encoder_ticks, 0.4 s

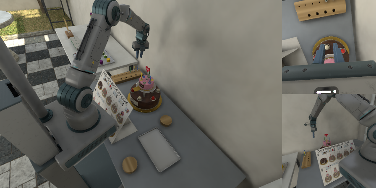R joints -18 40 -6 83 14 53 -61, 644 178 309, 6 14 -99, 92 -40 0, 20. Torso joints 608. Base. Camera -86 -489 882, 54 46 -70, 69 -72 6
1842,2504,1982,2987,2204,2648,1357,20,608,0,0,2048

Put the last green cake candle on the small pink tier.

1789,2646,2004,2854,2236,2588,1455,20,608,0,0,2048
